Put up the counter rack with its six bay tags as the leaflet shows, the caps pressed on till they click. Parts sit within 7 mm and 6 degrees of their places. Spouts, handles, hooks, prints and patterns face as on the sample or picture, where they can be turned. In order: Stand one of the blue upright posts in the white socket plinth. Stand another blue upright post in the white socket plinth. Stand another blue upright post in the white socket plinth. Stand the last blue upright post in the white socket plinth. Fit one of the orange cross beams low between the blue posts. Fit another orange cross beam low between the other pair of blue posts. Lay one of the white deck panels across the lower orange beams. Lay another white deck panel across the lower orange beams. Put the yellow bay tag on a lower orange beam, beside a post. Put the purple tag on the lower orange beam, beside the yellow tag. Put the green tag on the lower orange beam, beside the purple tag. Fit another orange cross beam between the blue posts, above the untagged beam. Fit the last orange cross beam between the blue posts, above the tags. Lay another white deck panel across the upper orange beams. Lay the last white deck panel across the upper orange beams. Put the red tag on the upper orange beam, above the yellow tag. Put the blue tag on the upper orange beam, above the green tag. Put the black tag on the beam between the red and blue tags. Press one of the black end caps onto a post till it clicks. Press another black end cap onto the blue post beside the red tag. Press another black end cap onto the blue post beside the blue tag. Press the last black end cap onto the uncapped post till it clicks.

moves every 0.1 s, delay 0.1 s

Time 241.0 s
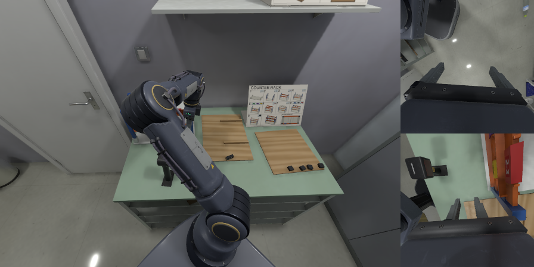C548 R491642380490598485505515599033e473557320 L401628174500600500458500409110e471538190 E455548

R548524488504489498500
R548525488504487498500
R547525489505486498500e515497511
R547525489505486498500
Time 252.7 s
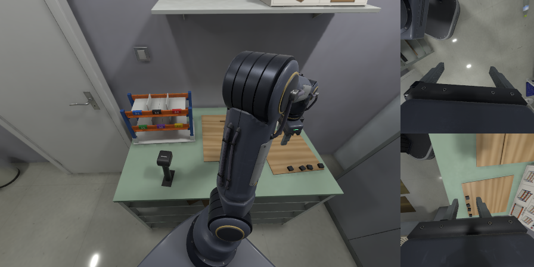C548 R587630354513599500497500600043e533537305 L401628174500600501458500409110e470538190 E455548

R548528503e572519485
R549529503500500498500e564524491
R547529503500500498500e555527497
R548528502500501497500e553531495
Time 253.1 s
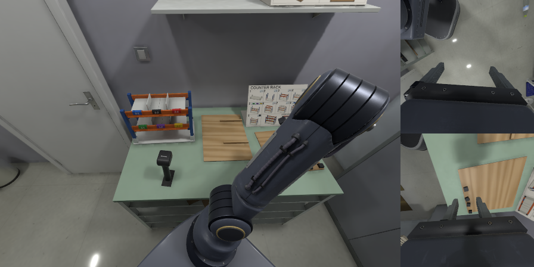C548 R607642355515599500497500600043e561546300 L401627174500600501458500409110e470538191 E455548

R548527502
R548527502e543536497
R548528502501500498500e541539498
R548528502501500497500e535540501
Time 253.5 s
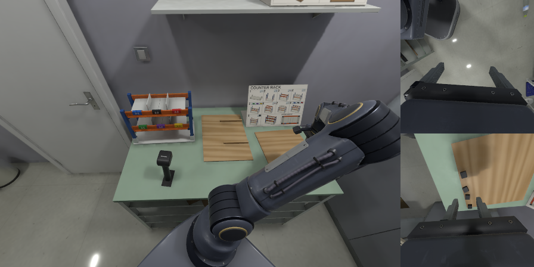C548 R628654356517599500498500600043e581562299 L401628174500600501458500409110e470538191 E455548

R546527503e531542502
R547526503500501498500e529546503
R543526502500501498500e524544505
R532525502
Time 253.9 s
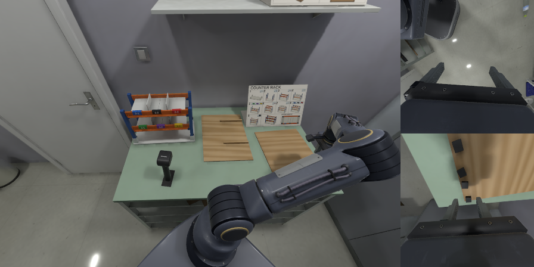C548 R648666357519598500499500600043e593581300 L400628174500600501458500409110e470538191 E455548

R520521501
R509514501
R502507501
R500502500
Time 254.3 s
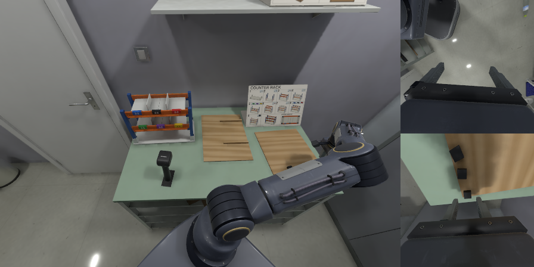C548 R655675357520598500499500600043e596589302 L400628174500600500458500409110e470538191 E455548

R499499500500500499500
hold
hold
hold
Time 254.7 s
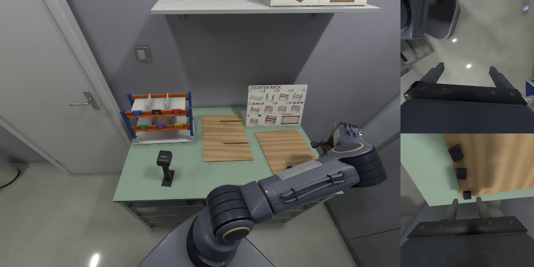C548 R655675357521598500499500600043e596588302 L401628174500600500458500409110e470538191 E455548

hold
hold
R497499500
hold
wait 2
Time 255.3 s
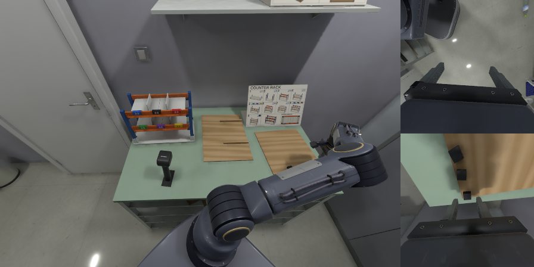C548 R655675357521598500499500600043e596588302 L401628174500600500458500409110e470538191 E455548

R500501500
R500505500e503507498
R501510500500501500500e505513497
R502514500
R502515500
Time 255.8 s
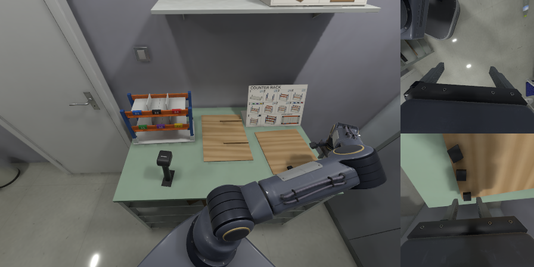C548 R655678357520598500500500600043e597592302 L401628174500600500458500409110e470538191 E455548

R502515500500500500460
R501511500500500500460
R501506500500500500460
R500502500500500499463
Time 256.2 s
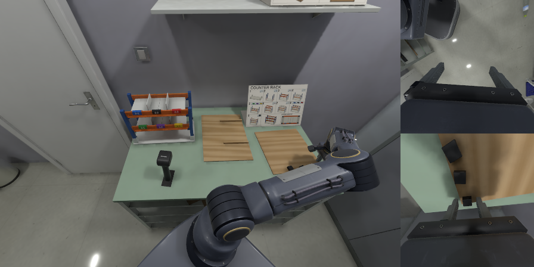C548 R656684358520598500500500600030e598596303 L400627174500600500458500409110e470538191 E455548

hold
hold
R499493500
R498485500
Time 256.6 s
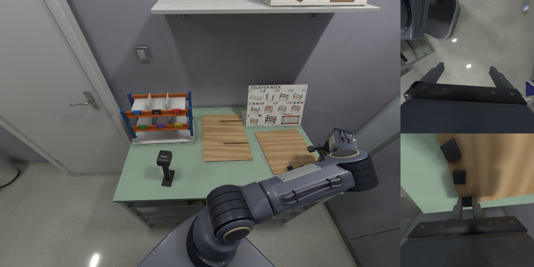C548 R657684358521598500500500600022e598596303 L401628174500600500458500409110e470538191 E455548

R494473501502499499500
R487466503504498497500
R476461506507497494500
R466461509510496492500
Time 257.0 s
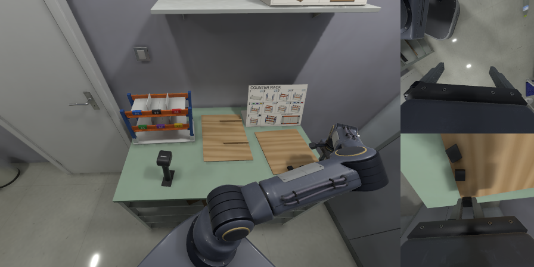C548 R653673359524597504498496600022e594582298 L400627174500600500458500409110e470538191 E455548

R461461510512495491500
R460461510511495491500
R459461511511494490500
R458462511511494490500
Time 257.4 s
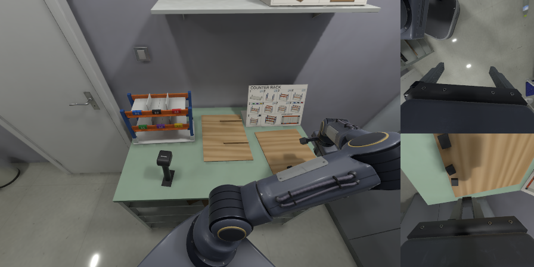C548 R635655363538589524488479597022e581560292 L401627174500600500458500409110e470538191 E455548

R458465512510493491500
R458468515509493491500
R457472517508492491500
R456475519507491491500
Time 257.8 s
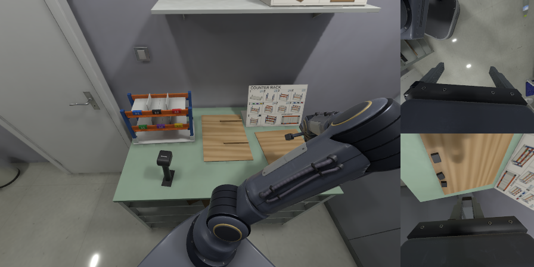C548 R620642369545580538477469592022e559544295 L401628174500600500458500409110e470538191 E455548

R462482517504491492500
R468487516503492493500
R470488516503493494500
R473490515502493495500e473495508
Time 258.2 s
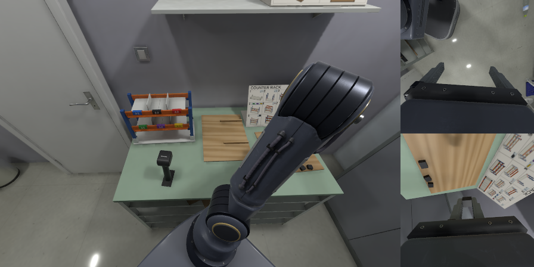C548 R603634376549572550461467586022e539538303 L401628174500600500458500409110e470538191 E455548

R476494513501494495500e484497504
R476494514501494495500e489498501
R476493514501494495500
R471492518500492494500
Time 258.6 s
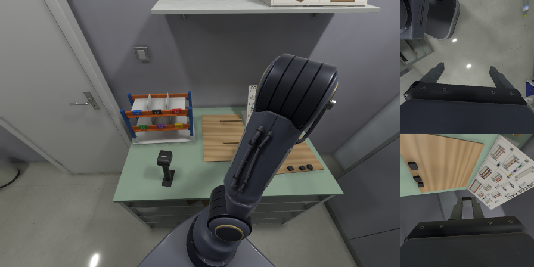C548 R594632381549568554452469582022e533537304 L401628174500600500458500409110e470538191 E455548

R462492523499489492500
R454491527498487491500
R451490528498486492500e491499500
R451491527496485493500e492499501
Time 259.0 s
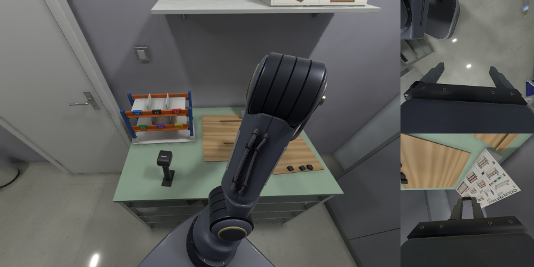C548 R578629391547564561436477574022e529536304 L401628174500600500458500409110e470538191 E455548

R450491528494485494500e489500504
R450491528493485494500e493501506
R449492528492484495500e499502507
R451492526491485496500
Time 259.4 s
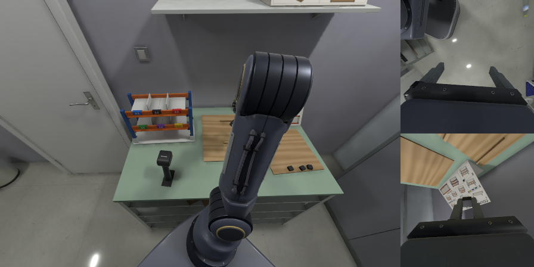C548 R557625403540565565420489559022e527536306 L401628174500600500458500409110e471538191 E455548

R451492526490485496500
R450493526489485497500
R450494525488485498500
R450494524488485500500
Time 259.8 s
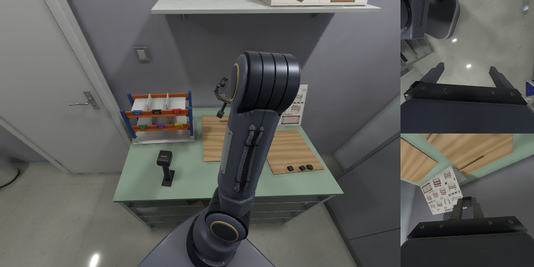C548 R536622414530573561409501542022e523538313 L401628174500600500458500409110e471538191 E455548

R450493524488486501500
R452493523487487502500
R452494521486487503500
R452494521486487504500
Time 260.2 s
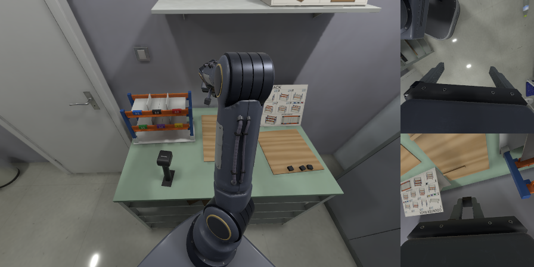C548 R516619424518584551403506523022e517543323 L401628174500600501458500409110e471538190 E455548

R453494521486487504500
R456493521486488504500
R458493520486489504500
R462495517488491503500
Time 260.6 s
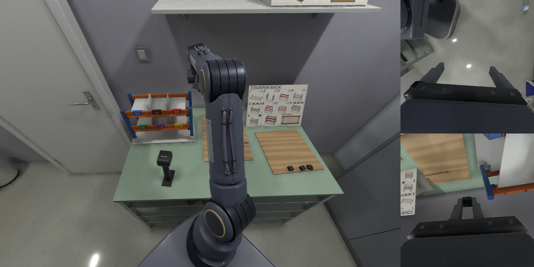C549 R494617434504595531400503502022e508555339 L401628174500600501458500409110e471538190 E455548

R470500513491493503500
R480505509494495502500
R491508504497497501500
R498508501
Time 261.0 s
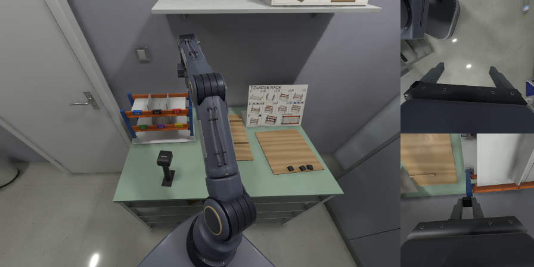C549 R485619438499598522400500494022e504568349 L401628174500600500458500409110e471538190 E455548

R500504499
hold
hold
hold
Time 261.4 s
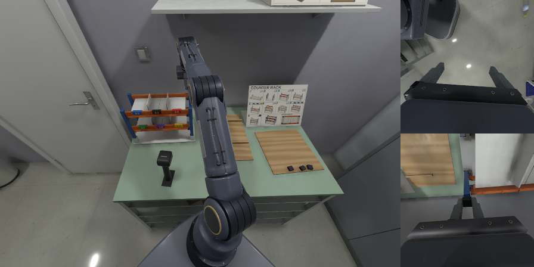C549 R484621438499598521400500494022e503568349 L401628174500600500458500409110e471538190 E455548

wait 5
R502499499
hold
R502499498
hold
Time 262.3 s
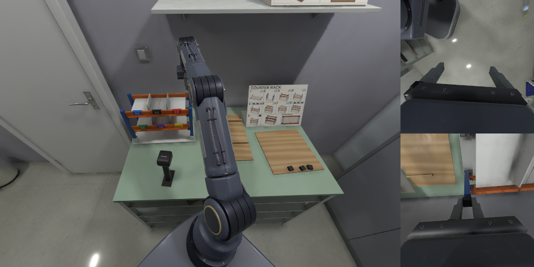C549 R485621438499598522400500494022e504568349 L401628174500600500458500409110e471538190 E455548

hold
R500500499
R500501498
R499504497
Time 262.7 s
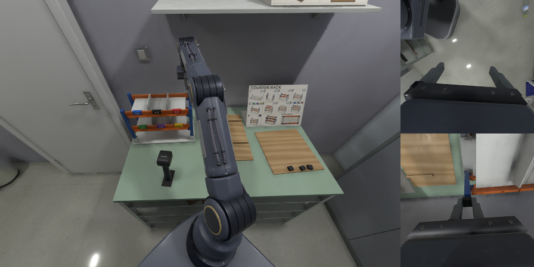C549 R485621437499598521400500494022e504567349 L401628174500600500458500409110e471538190 E455548

R499505497
R500507498
R501507499
R501509499
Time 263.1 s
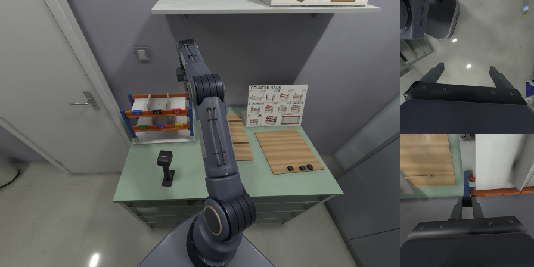C548 R485623437499598522400500494022e504566348 L401628174500600500458500409110e471538191 E455548

R500510499
hold
hold
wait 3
R501509500
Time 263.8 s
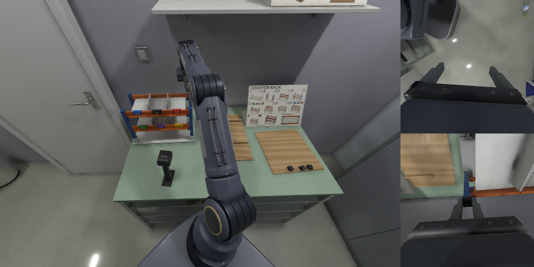C548 R484623437499597523400500494022e504566348 L401628174500600501458500409110e471538191 E455548

R501506500
R500503500
R500499499
R501497498
R501496497
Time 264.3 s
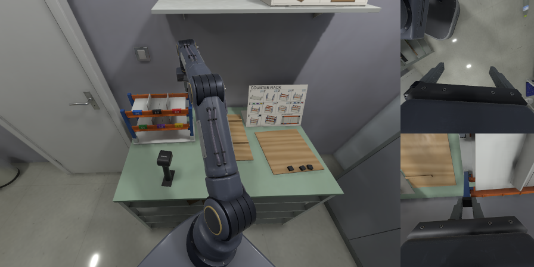C549 R485622437499598522400500494022e504566348 L401627174500600500458500409110e471538190 E455548

R501496497
R501497497
hold
hold
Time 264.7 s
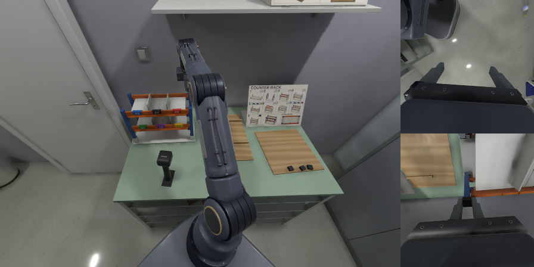C549 R485622436499598521400500494022e504565347 L401627174500600500458500409110e471538190 E455548

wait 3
R500499499
hold
R500500499
R500501500
R500504500
R500507499
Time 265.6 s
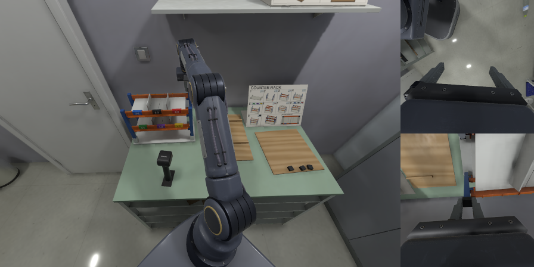C549 R484623436499598521400500494022e504566348 L401628174500600500458500409110e471538190 E455548

R501506499
R501503499
R501501499
R500500499
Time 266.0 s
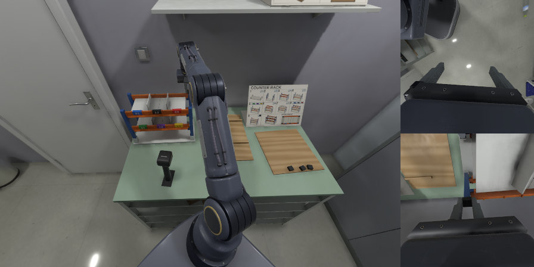C549 R485625436499598522400500494022e504565348 L401628174500600500458500409110e471538190 E455548

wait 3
R500501499
R500503499
R501506499499500500500
R501509500
R500511500
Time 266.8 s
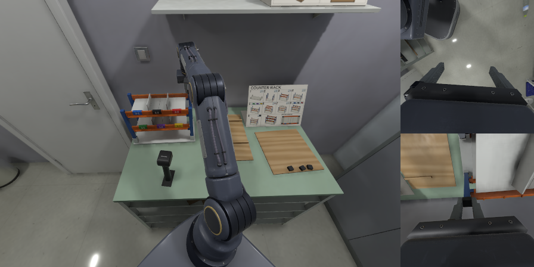C548 R485625437499598522400500494022e504566348 L401628174500600501458500409110e471538191 E455548

R500512500498500500500
hold
hold
hold
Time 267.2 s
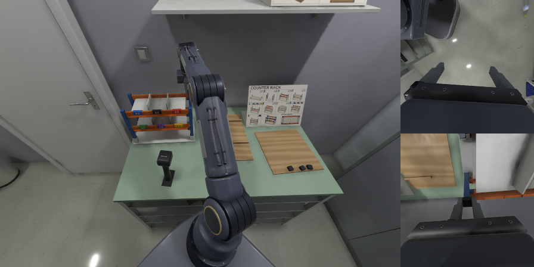C548 R484625437499598521400500494022e504566349 L401628174500600501458500409110e471538191 E455548

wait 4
R500508499
R500506499499500500500
R500503499
R500500499500500501517
hold
R500500499
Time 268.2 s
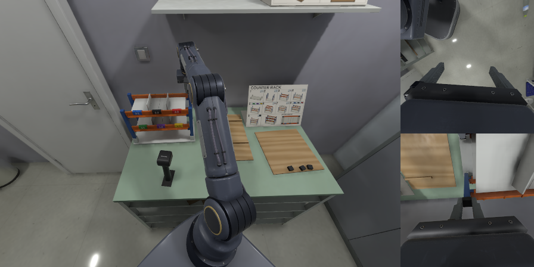C549 R485625436499598521400500494022e504566348 L401628174500600500458500409110e471538190 E455548

hold
R501498499
hold
R501498499
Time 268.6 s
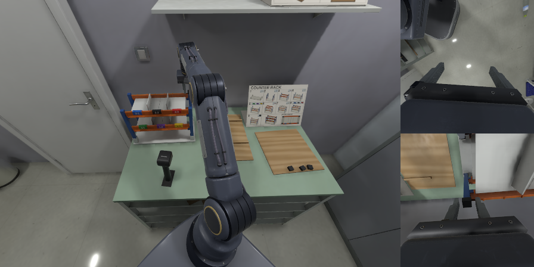C549 R484625436498598521400500494039e504566348 L401627174500600500458500409110e471538190 E455548

R500493499
R501487497500501500500
R505484488500502500500
R510486479500504500500
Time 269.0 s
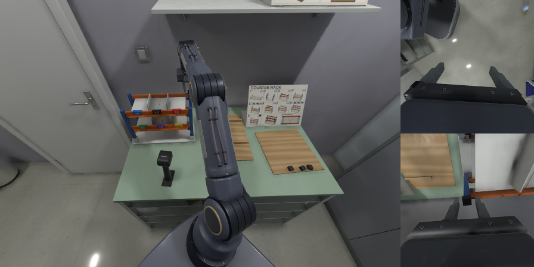C549 R485622435498598521400500495039e505563346 L401628174500600500458500409110e471538190 E455548

R518491468499507500500
R525499461498510501504
R532506462498511501500
R538510465498511501500
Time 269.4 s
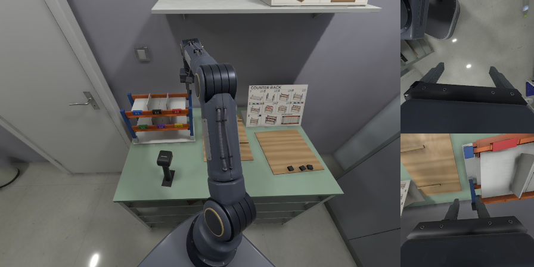C548 R495620420500598520400499508039e512550334 L401628174500600500458500409110e471538190 E455548

R544513470498511501500
R547515472498511501500
R549517475498511501500
R551518475498512501500
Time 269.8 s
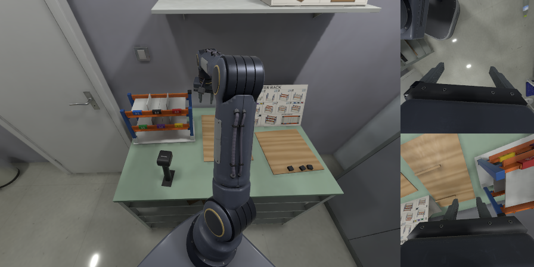C549 R511626410501598517402498522043e522544325 L401628174500600500458500409110e471538190 E455548

R551518476498512501500
R551518475498512501500
R549518476498511501500
R550518476498512501500
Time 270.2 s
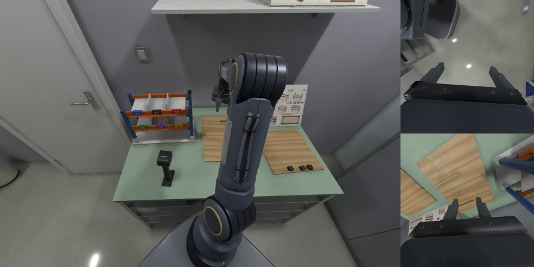C548 R535635399502599514408496540043e529542321 L401628174500600500458500409110e471538190 E455548

R550517476498512501500
R549517476498512501500
R550518476498511501500
R549517477498511501500
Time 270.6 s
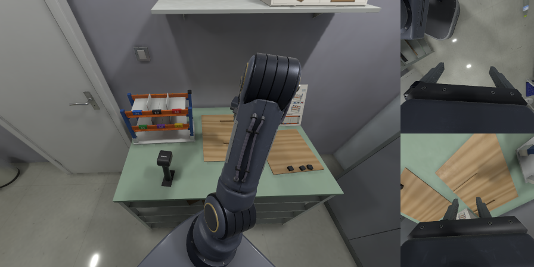C548 R556642389503599511417496555043e533543320 L401628174500600500458500409110e470538190 E455548

R550518475498512501500
R549518476498512501500
R549518476498511501500
R550517476498511501500
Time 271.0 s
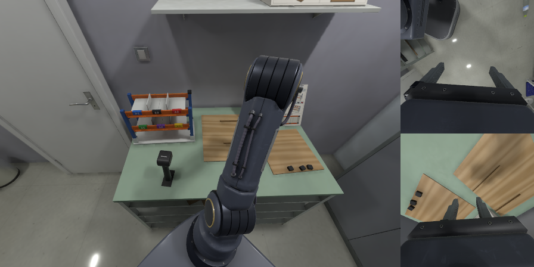C548 R574649381502600508426496567043e537546325 L401628174500600500458500409110e470538190 E455548

R550518476498512501500
R549518476499512501500
R548517476499511501500
R549517476498511500500
